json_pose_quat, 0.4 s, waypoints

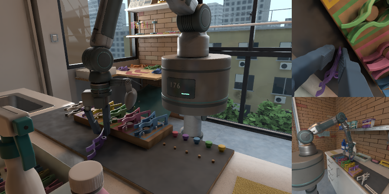R 559 -82 41, 0 0 -100, -61 79 0, 15. Base. Camera 967 414 347, -76 -58 -28, -60 80 -3
{"arm": {"position": [0.559, -0.082, 0.041], "rotation": [0.001, 0.323, -0.946, 0.000], "gripper": 0.015}, "base": [0.000, 0.000, 0.000]}

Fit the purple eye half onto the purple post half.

{"arm": {"position": [0.559, -0.083, 0.040], "gripper": 0.000}}
